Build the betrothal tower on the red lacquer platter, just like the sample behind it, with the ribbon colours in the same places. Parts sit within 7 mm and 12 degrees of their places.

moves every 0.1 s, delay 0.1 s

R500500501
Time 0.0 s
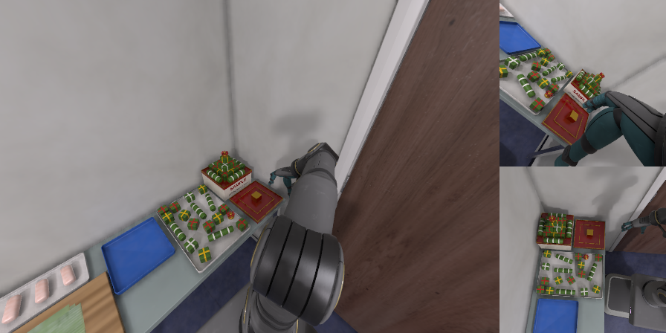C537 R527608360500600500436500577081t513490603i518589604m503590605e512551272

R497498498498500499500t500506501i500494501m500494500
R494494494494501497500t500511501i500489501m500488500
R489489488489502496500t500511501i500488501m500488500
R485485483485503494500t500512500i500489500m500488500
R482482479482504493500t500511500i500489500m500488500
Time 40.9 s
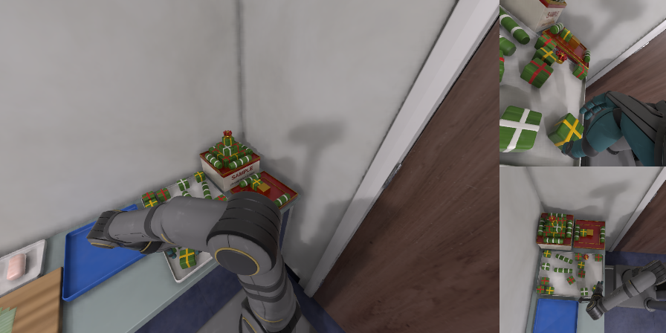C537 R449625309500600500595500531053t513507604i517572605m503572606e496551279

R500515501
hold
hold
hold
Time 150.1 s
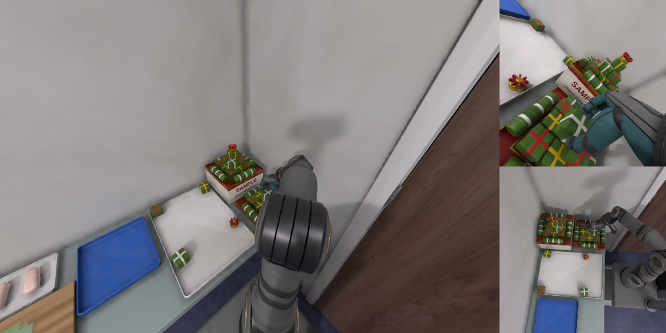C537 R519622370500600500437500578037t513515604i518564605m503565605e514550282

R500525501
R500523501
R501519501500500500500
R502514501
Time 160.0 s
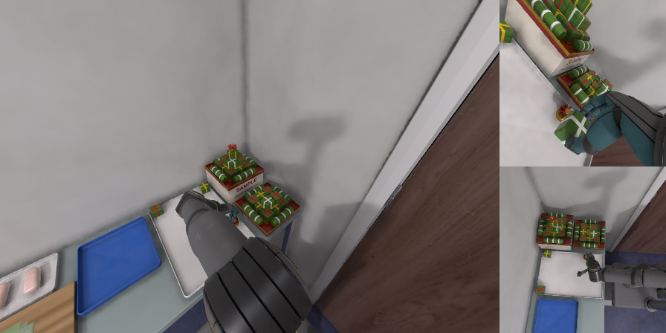C537 R483630347499600500572501569037t513514604i517563605m503563605e502551265

R553479550500503499500
R551479552500503499500
R549479554501503499500
R547480555501503499500
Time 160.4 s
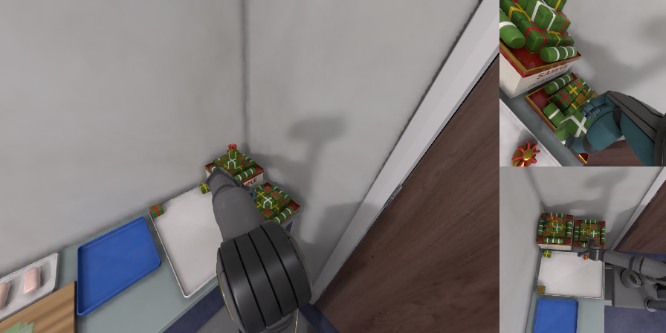C537 R500623363499600499575501567037t513514604i517563605m503563605e505549274

R547485556501503499500
R545492555500503499500
R538505547t500517497i500490498
R529516536
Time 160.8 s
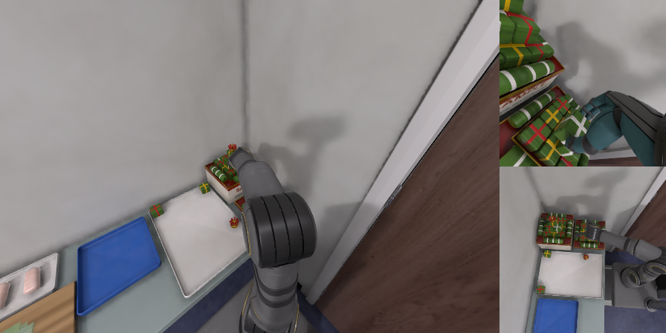C537 R515618380500600499577500564037t513514604i517563605m503563605e512551289

R517516522501501500500
hold
R501504504
hold
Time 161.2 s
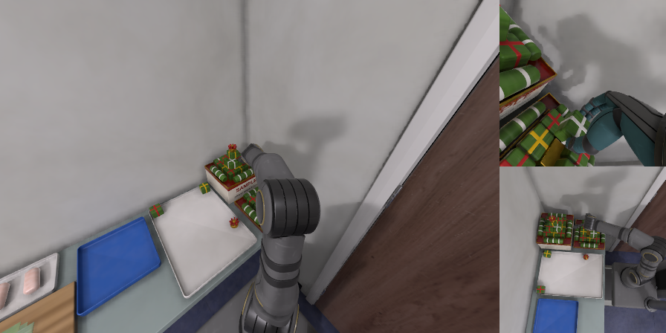C537 R521622387500600500578500563037t512514604i518563605m503564605e515552294

hold
hold
Rt501516497
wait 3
R499510500
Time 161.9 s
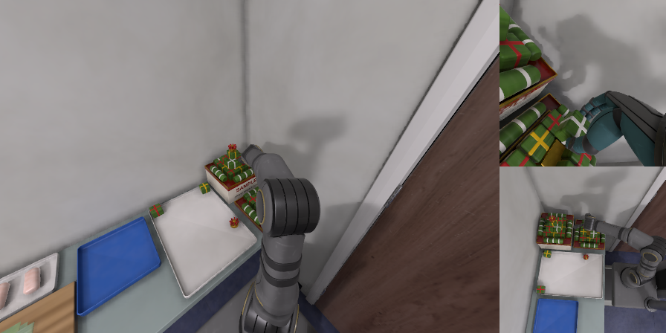C537 R521622387500600500578500563037t512514604i518563605m503564605e515552295

R499519500
R500526500
R500525500
R501522499
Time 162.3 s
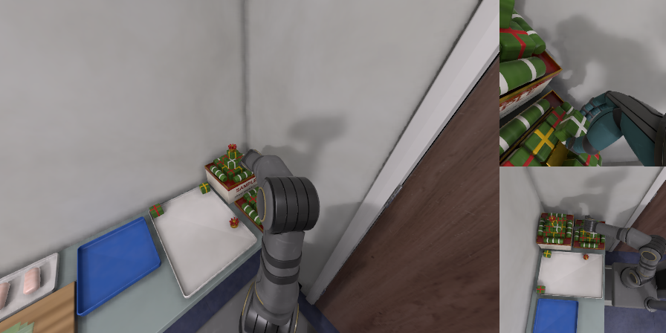C537 R521629387500600500578500563037t512514604i518563605m503564605e515553297

R500516499
R501510499
hold
hold
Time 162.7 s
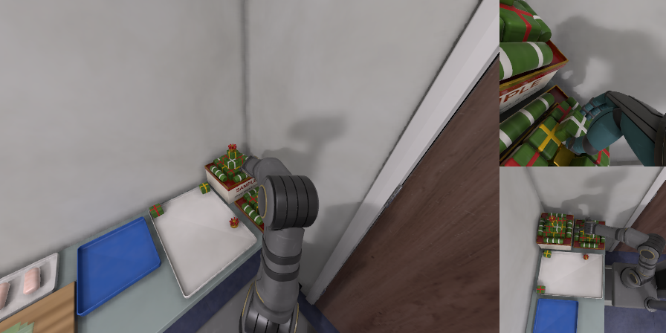C537 R521633387500600500578500563037t512514604i518563605m503564605e516553298

hold
Rt501508499i500495499m500497499
Rt500501500i500500501m500499500
Rt500499500i500501500m500501500
Rt500499500i500502500m500502500
Rt500499500m500502500
Rt500498500i500502500m500503500
Rt500494500i500506500m500507500
Rt501494500i500506500m500506500
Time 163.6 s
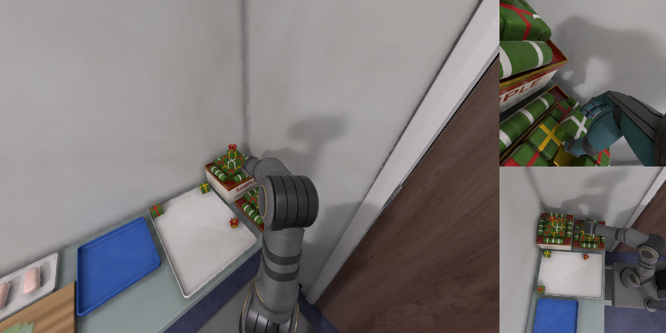C537 R521634387500600500578500563046t512509605i518567605m503568605e516553298

Rt501496500
Rt501499500
R499492501
R499479501
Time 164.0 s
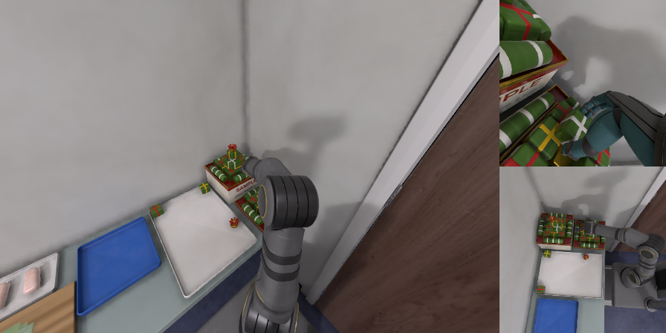C537 R521633387500600500578500563053t513506605i518572605m503572605e516553298

R492464501500498500500
R480453500500493500500
R462455500500487500500
R446466500500481500500
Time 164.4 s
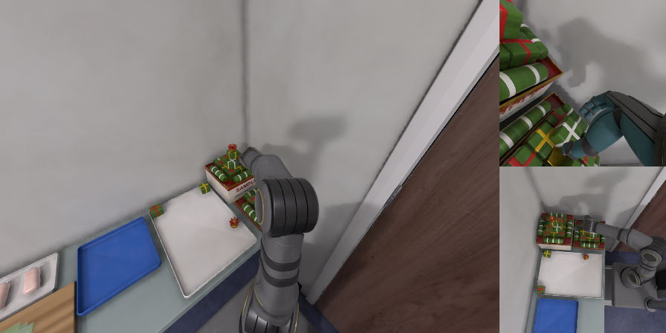C537 R518622387500600500575500566053t513506605i518572605m503572605e514552295

R436479501500477500500
R431486501500475500500
R429489501500474500500e497501505
R429492499499474500500
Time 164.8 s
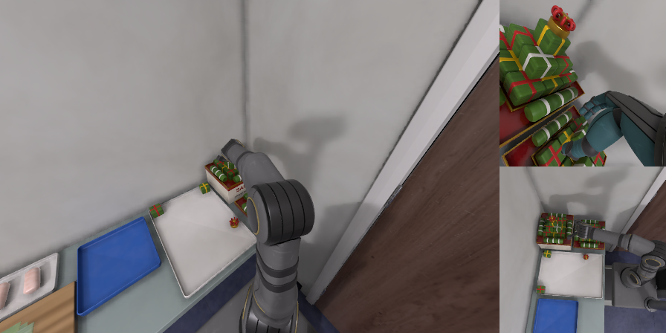C537 R497614387500600501556499583053t513506605i518572605m503572605e511551291

R430494498499474501500
R430497497500474501500
R430499496500475501500
R430502494500475500500
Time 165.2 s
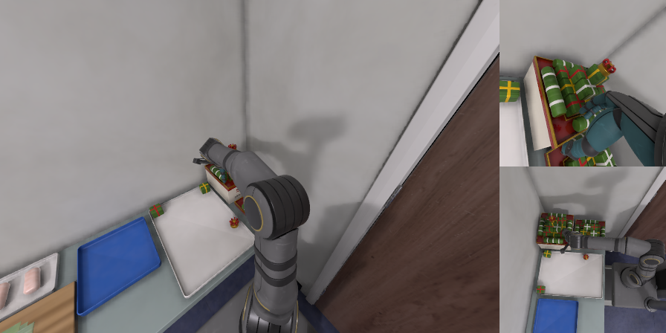C537 R474613387500600500529500596053t513506605i518572605m503572605e510552295

R431505492500475500500
R432508490500474501500
R432512488500474501500e492512524
R433515486500474501500
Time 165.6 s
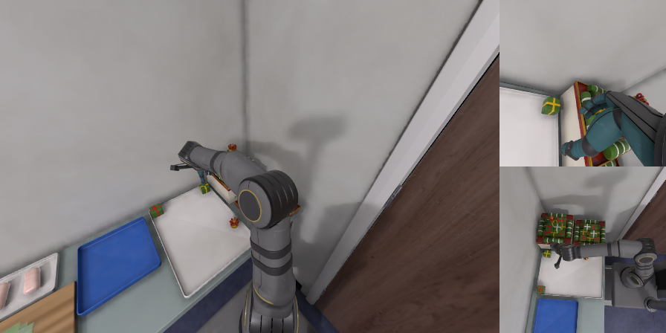C537 R448615384500600500496500600053t513506605i518572605m503572605e507556303

R433519485500474501500
R434522483500474501500
R435525481500475500500
R435527480500475500500
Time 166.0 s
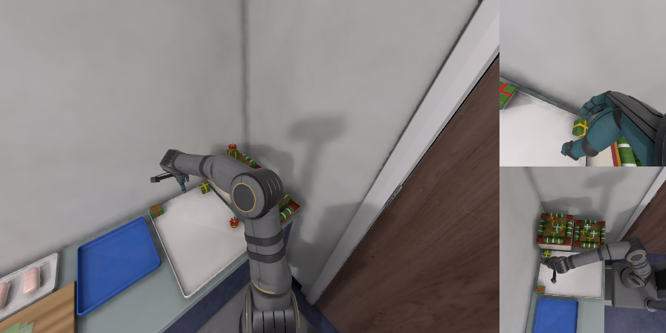C537 R429620379500600500471500596053t513506605i518572605m503572605e504559310

R435528479500475501500e474526525
R435528479500475501500e472530524
R442528482500478501500
R452528485501483501500
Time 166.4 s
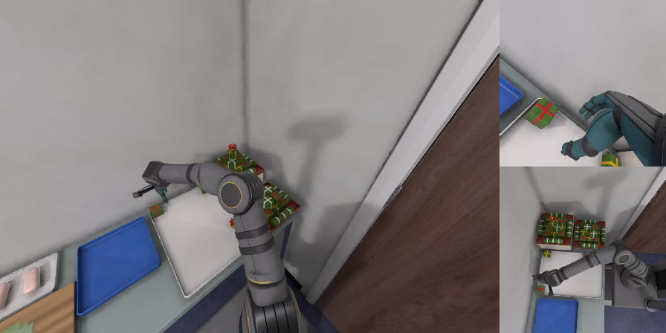C537 R407630372500600499445501584053t513506605i518572605m503572605e495568318

R468523490501490501500
R483514495
R494506499500498500500
hold
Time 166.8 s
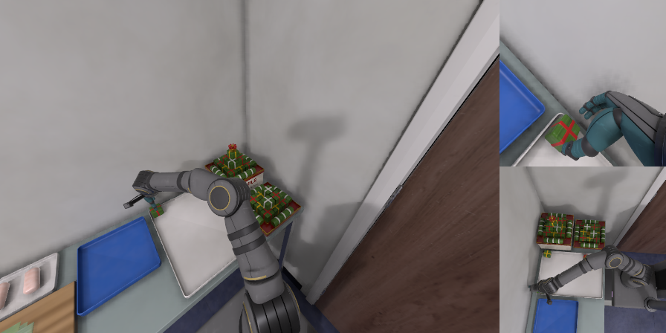C537 R397637369500600500436500577053t513506605i518572605m503572605e488575321

hold
hold
R501507500
R501515500
R501520500
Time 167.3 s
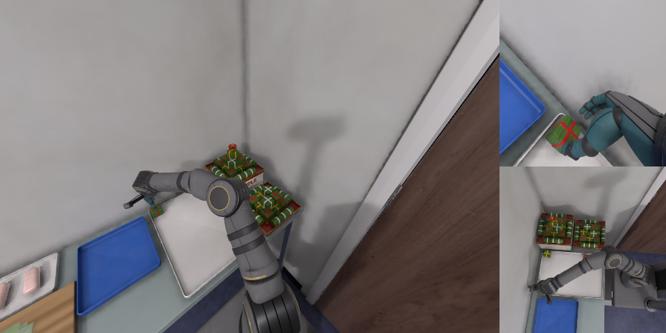C537 R397638369500600500435500576053t513506605i518572605m503572605e487576322

R500520500
R501514500
hold
hold
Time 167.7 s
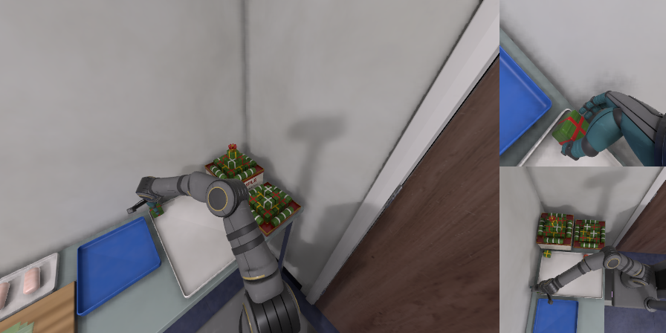C537 R397644369500600500435500576053t513506605i518572605m503572605e486577322

hold
R500500500
hold
Rt500506500i500495500m500494500
Rt500511500m500490500
Rt500510500i500495500m500495500
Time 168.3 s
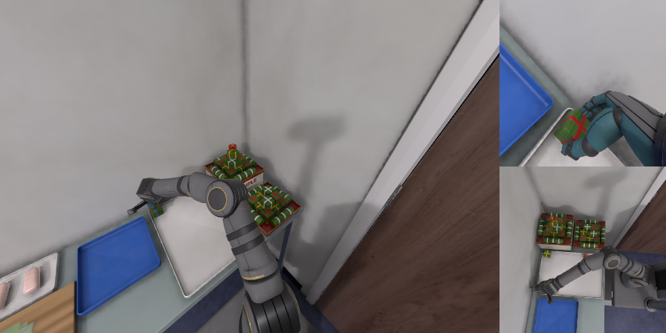C537 R397644369500600500435500576052t513507605i518571605m503571605e486577322

Rt500504500i500495500m500495500
Rt500498500i500495500m501500500
Rt500503500i500498500m501498500
Rt500511498i500496499m500497499
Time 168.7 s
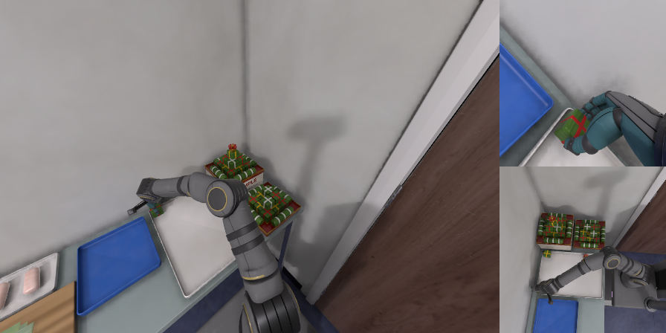C537 R397644369500600500435500576041t513512605i518566605m503566606e486577322

Rt501518497i500493499m500494499
R506498496t501517497i500491499
R517495489t501517496i500489498m500492498
R531491479t501516497e527471487
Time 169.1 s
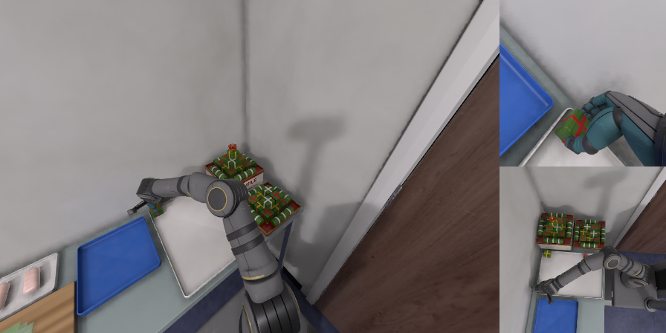C537 R397644369500600500435500576038t513515604i518565605m503565606e486576322

R544488470i499489498m500492498e536461477
R552486463e540457466
R557486459e540456454
R558486458499501500500e537459444
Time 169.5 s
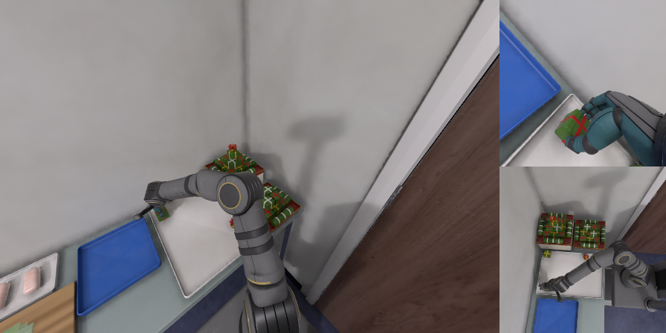C537 R411640358500600501435499576037t513515604i517564605m503564605e500562312

R559486458
R552487463e518470421
R541494473499500498500e499481423
R531501482499500497500e482491431
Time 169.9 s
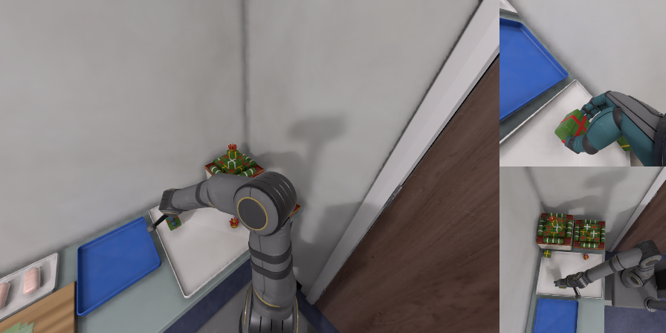C537 R427636346498600500436499576037t513515604i517564605m503564605e507552294

R524500489e480498441
R520495491500500500500e488501452
R519491491e498502461
R527490490e506503463
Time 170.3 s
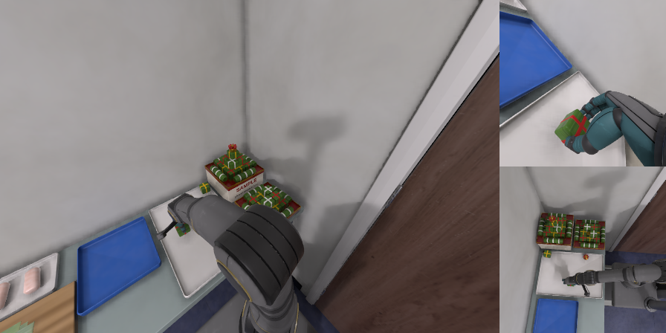C537 R438635341501600500436501577037t513515604i517564605m503564605e502550270

R542488488500501500500
R556485490
R564483496
R567484506
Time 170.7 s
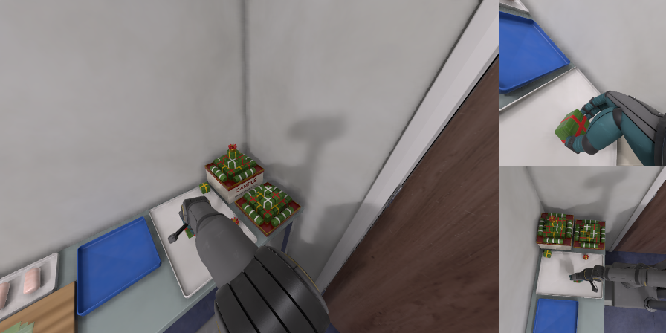C537 R451631337500600501436500577037t513515604i517564605m503564605e508552256

R565485518
R563487529t500517497
R559488539
R555489546
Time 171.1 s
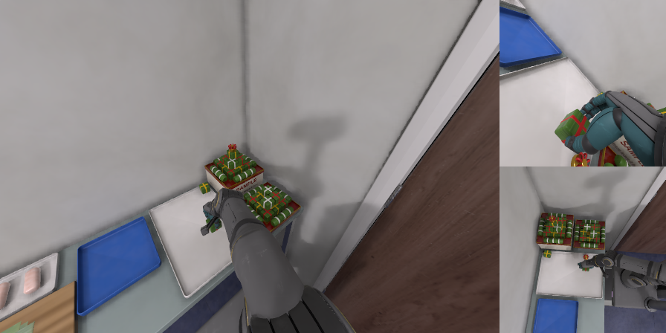C537 R470626341499600500436499577037t513515604i517564605m503564605e512553253

R552490552
R549490554500501499500
R548491555
R547491555
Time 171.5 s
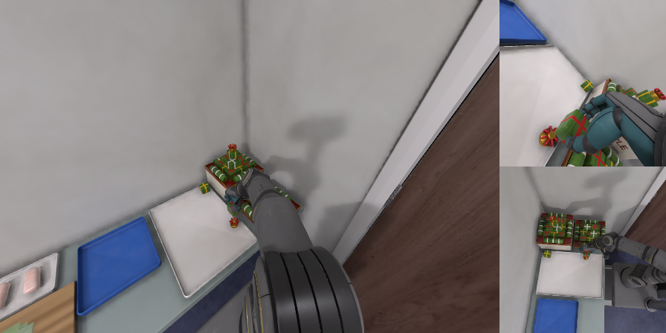C537 R489622359500600500436500577037t513515605i517564605m503564605e512549269

R547491555
R543495551
R536503542
R525509530
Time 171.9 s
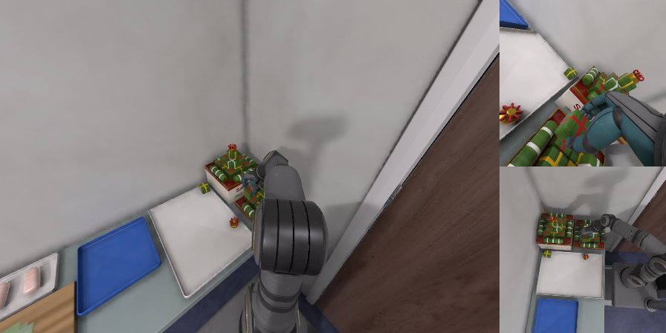C537 R503620374500600499437500577037t513515605i517564605m503564605e512550282

R514508517
hold
hold
hold
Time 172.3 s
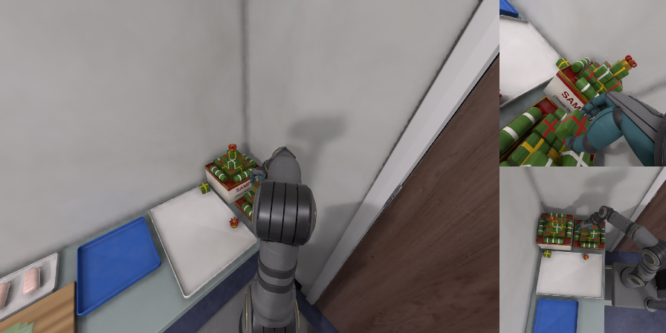C537 R509622382500600500437500577037t513515605i517564605m503564605e513551291

hold
R499509500
R498518499501500499500
R499525499
R500525500
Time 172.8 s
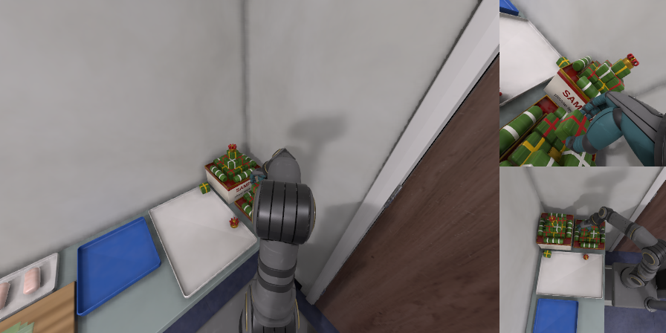C537 R509625382500600500437500577037t513515605i517564605m503564605e513551292

R501522501500500500500
R501517501
R500510501
hold
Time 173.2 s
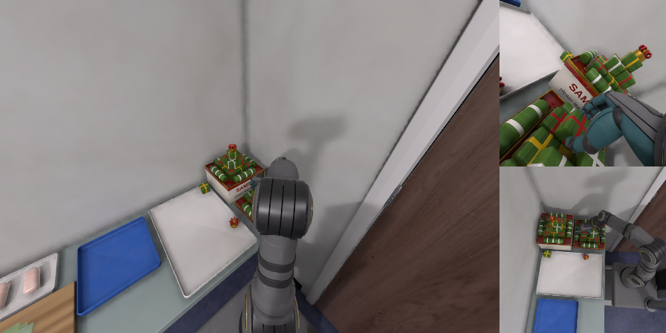C537 R509633382501600500437500577037t513515605i517564605m503564605e513552295

R500501501t500516497i500491499
hold
hold
Rt500508498i500495499m500497499
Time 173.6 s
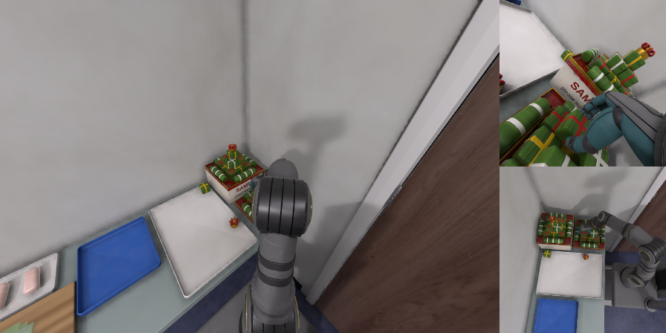C537 R509633382501600501437500577037t512515605i517564605m503564605e513552295

Rt501500500i500500499m500499500
Rt500499500i500501500m500501500
Rt500499500i500502500m500502500
Rt500499500i500502500m500502500
Rt500498500i500503500m500503500
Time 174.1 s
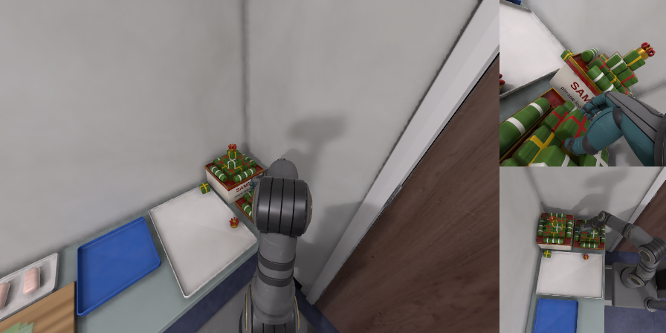C537 R509633382501600501437500577042t513512605i518567605m503567605e513552295

Rt500497500i500504500m500504500
Rt500497500i500502500m500502500
Rm500501500
Rt500499500
R500500501498500498500
